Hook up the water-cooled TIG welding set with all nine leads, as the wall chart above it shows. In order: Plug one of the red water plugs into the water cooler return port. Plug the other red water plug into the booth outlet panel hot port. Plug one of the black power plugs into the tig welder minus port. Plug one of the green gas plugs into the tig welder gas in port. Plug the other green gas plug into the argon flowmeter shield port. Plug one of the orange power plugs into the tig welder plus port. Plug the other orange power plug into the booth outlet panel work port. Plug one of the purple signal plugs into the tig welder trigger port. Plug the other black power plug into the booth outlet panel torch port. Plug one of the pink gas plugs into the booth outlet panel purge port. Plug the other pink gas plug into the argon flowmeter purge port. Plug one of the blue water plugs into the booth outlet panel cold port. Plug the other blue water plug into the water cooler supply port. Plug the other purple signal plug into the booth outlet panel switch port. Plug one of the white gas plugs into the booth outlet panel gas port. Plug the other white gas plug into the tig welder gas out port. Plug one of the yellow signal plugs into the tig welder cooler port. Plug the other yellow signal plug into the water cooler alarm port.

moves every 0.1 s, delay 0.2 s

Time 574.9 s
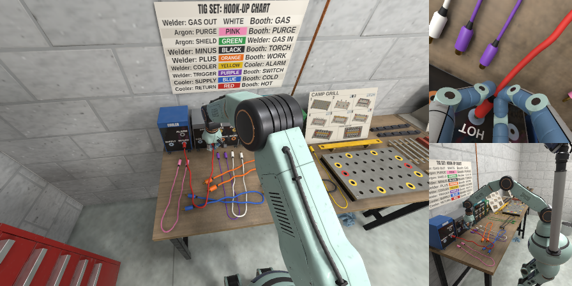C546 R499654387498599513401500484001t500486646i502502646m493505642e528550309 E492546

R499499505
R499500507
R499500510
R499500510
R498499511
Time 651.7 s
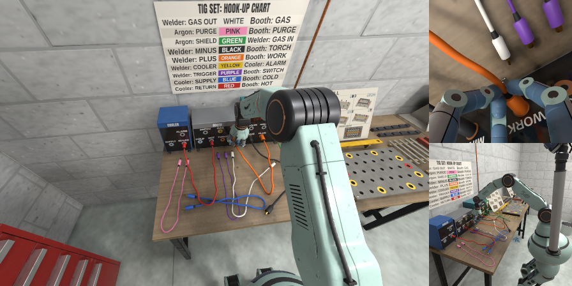C546 R534654394500598519444484581015t500486646i516509646m487506644e544546309 E492546

R500486492t500501500
R496483485498499500500t500504500i499500500
R488483479496498500500i499500500
R475495476492497499500
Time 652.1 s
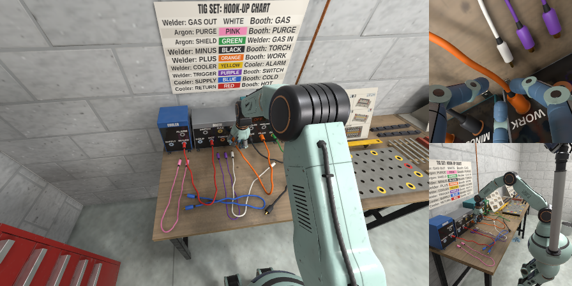C546 R534649390499598518444485581028t500477646i519511647m482511646e544541305 E492546

R464508477489496499500
R467517482490496499500
R478520488493497500500
R490517494
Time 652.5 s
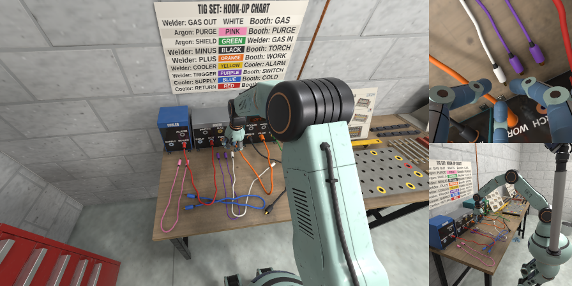C546 R522649380500600506440495580026t500479646i518511647m482511646e538541305 E492546

R497513498
R499507499
hold
R500500500
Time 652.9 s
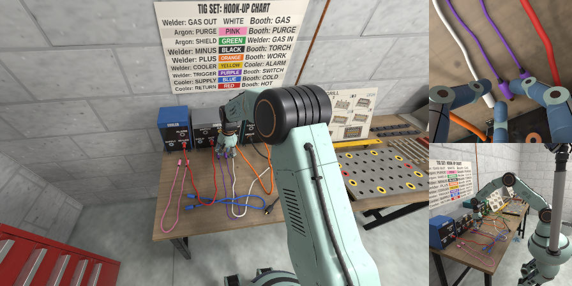C546 R518655378500600502438498579026t500479646i518511647m482511646e536544307 E492546

hold
R501502500
R505510501
R508519502499501500500
R507523503
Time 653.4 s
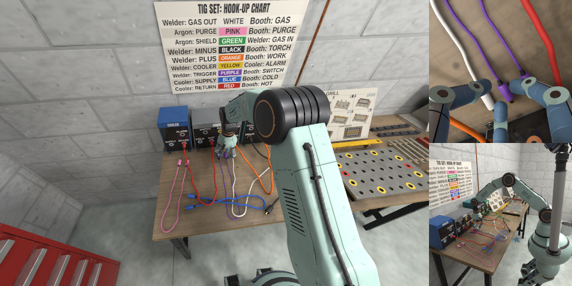C546 R518656378500600502438498579026t500479646i518511647m482511646e537545308 E492546

R504521502
R501515500
R500509499
R500504500
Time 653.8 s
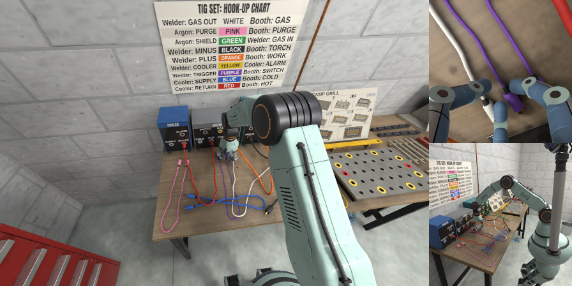C546 R521665378500600501439499579026t500479646i518511647m482511646e537550311 E492546

hold
hold
hold
R499500499502500500500t500504500i496497500m504497500
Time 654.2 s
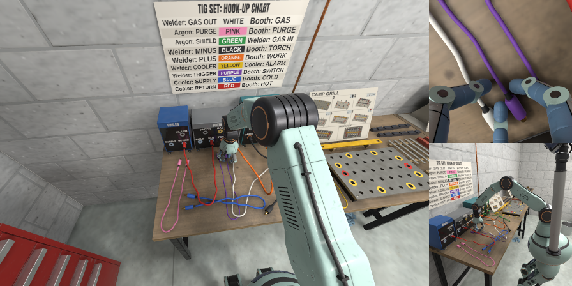C546 R521667378500600501439499579026t500479646i518511647m482511646e537551312 E492546

R499500499504500500500
R499501498505500500500t500504500i496497500
R499501499506500501500t500504500i495497500m504497500
R499501499505500501500t500504500i495497500m504498500
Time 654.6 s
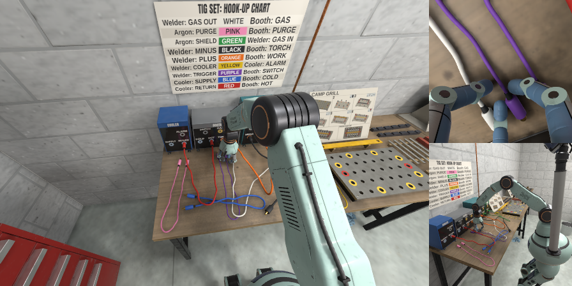C546 R520667378500600505439496579019t500482646i515509647m485509647e537549311 E492546

R499501499504500501500t500504500i495497500m504498500
Rt500504501i495497500m505498500
Rt500504500i494496499m505498500
Rt500505500i499499499m505498500
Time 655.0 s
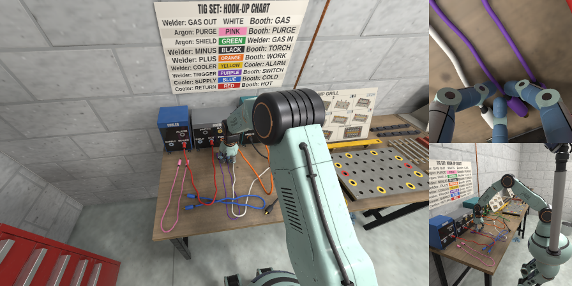C546 R520667378498599512439490579011t500486646i511507648m488506647e537546309 E492546

Rt500506499m506497499
Rt500506499m506497499
Rt500506499m506497499
Rt500506500m506497499
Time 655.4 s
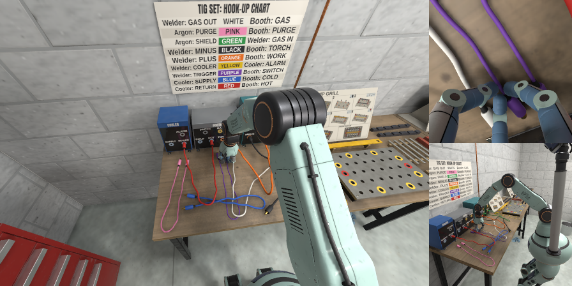C546 R520667378498599512439489578005t500490647i511507648m492504647e537546309 E492546

Rm507497499
Rt500506499
Rt500507496i490493495m510495494
Rt500518489i477486486m523487483
